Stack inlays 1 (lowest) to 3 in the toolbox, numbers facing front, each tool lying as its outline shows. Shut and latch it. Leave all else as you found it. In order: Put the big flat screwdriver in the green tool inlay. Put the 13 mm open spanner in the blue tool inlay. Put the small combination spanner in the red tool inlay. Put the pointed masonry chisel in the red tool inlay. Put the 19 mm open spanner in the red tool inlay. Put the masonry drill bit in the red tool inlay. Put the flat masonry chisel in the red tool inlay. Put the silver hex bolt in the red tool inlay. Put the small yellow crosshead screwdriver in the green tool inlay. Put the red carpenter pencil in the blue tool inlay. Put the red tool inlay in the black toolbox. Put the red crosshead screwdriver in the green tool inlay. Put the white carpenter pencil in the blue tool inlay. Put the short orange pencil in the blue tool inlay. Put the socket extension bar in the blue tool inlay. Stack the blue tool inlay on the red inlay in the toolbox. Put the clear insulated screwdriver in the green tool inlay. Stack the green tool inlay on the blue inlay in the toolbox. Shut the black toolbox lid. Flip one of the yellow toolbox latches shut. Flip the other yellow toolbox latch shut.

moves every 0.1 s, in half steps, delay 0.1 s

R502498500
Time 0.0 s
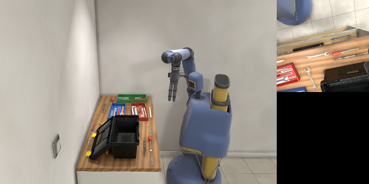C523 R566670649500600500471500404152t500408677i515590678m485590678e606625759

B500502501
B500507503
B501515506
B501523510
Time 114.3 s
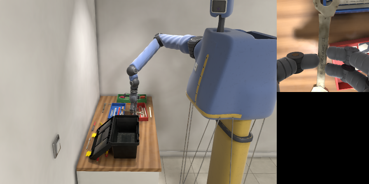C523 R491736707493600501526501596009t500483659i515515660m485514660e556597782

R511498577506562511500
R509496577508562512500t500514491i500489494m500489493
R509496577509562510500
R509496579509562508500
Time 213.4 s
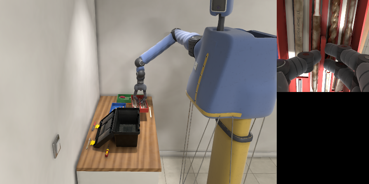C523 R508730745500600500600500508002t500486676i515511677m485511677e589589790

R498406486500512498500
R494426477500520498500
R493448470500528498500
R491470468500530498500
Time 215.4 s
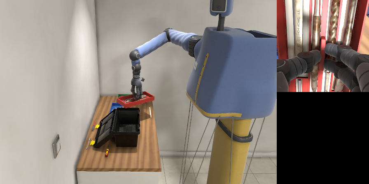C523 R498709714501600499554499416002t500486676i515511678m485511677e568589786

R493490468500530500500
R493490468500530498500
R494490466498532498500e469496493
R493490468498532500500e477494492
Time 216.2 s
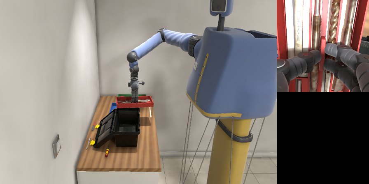C523 R494709701501600498509498400002t500486676i515511678m485511677e554589781

R493490468498530500500
R495490469498530498500
R495490469500530498500
R493492468500530500500
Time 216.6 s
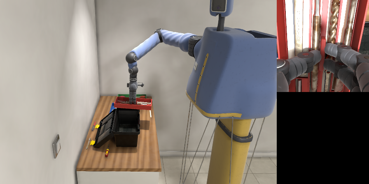C523 R492709695501600497488497401002t500486676i515511678m485511677e550589780

R494492466500530500500
R493490468498532500500
R494490466498532500500i500480490
R495490469500530500500
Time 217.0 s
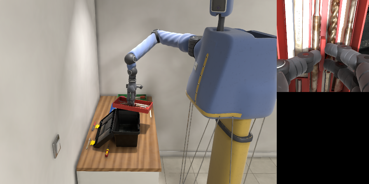C523 R490709687500600497462497408002t500486676i515511678m485511677e542590776

R493490468500530500500
R493490468498530500500e476492486
R493492468498530500500
R493490468500530500500
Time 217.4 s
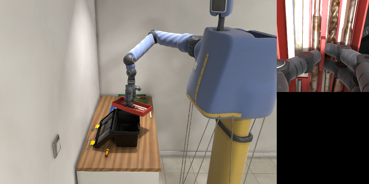C523 R488709681499600497441497419002t500486676i515511678m485510677e535590772

R495490467500530500500
R494490466498530500500
R493490468498530500500
R495490469498530500500
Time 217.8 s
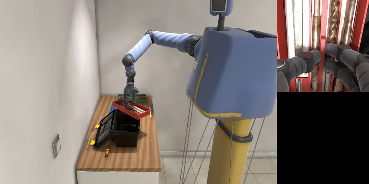C523 R486709674499600497424497436002t500486676i515511678m485510677e528591768

R495492469500530500500
R493492468500530500500
R494490466498530500500e477498482
R493490468498532500500e478494484
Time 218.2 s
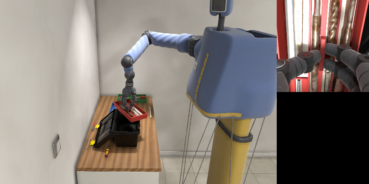C523 R484709667498600497411497455002t500486676i515511678m485510677e521591763

R495490469500532500500
R493490468500530500500
R494490466498530500500
R493490468498530500500
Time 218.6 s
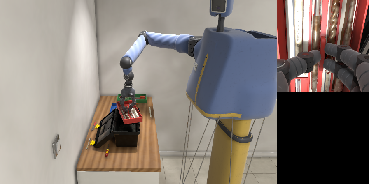C523 R482709661497600498403497475002t500486676i515511678m485510677e516591759

R495492469500528500500
R496492475500522502500
R499490482500516502500
R502490490
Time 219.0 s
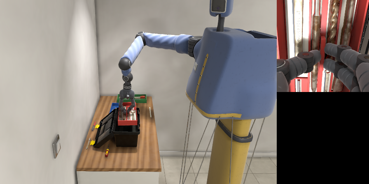C523 R480709655496600498400496498002t500486676i515511678m485510677e510593754

R503490496498502500500
hold
hold
R502514498500500502500
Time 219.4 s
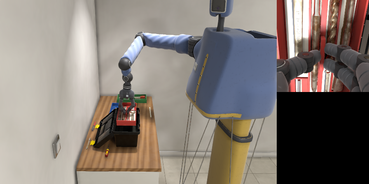C523 R480709654496600498400496500002t500486676i515511678m485510677e510593754

R502538498497500506500
R502554498e511524506
R504560501
R504564499
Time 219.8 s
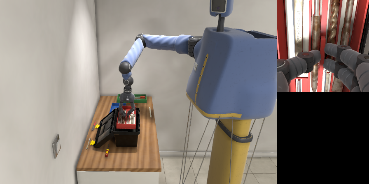C523 R480720654494600497400494500002t500486676i515511678m485510677e510598754

R502568498
R502566498
R504562499e501532492
R504554499e501526494
